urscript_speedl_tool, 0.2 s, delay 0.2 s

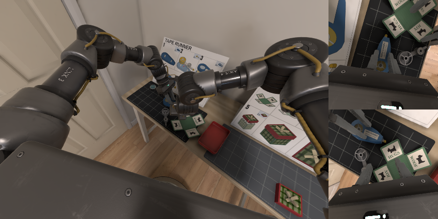R 82 520 366, 0 91 43, 100 0 1, 64. L 45 541 481, 38 88 -28, -58 -1 -81, 26. Camera 583, 0 80 60, 100 0 0

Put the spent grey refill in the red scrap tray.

speedl(in_tool([0.066, -0.136, 0.070, 0.00, 0.00, 0.00]), a=5) # right
rq_move(106) # right
speedl(in_tool([-0.069, 0.001, -0.127, 0.12, -0.02, -0.21]), a=5) # left
rq_move(62) # left
